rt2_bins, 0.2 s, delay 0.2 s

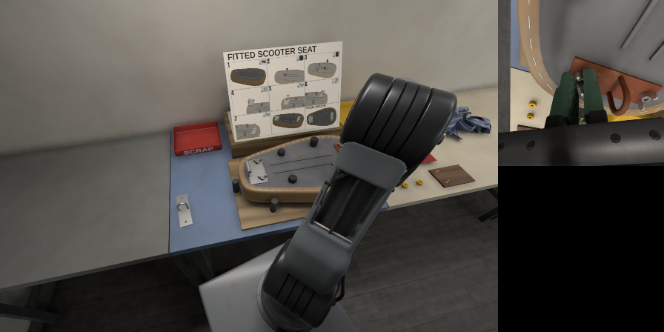R 282 -376 118, 0 0 -100, 95 31 0, 10. Base. Camera 9 133 648, 58 -28 -77, -43 -90 0

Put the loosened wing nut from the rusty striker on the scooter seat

0 128 128 128 128 128 128 152 128 128 128
